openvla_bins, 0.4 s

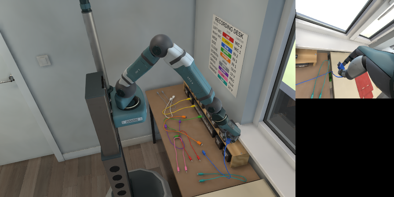R 409 209 1117, 2 73 68, 87 33 -38, 7, tips 15 32 124, 15 62 125, 7 45 63. Base. Camera 1219, -9 -79 -60

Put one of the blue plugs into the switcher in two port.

125 100 104 160 163 158 0 128 128 128 128 128 128 128 128 128 128 128 128
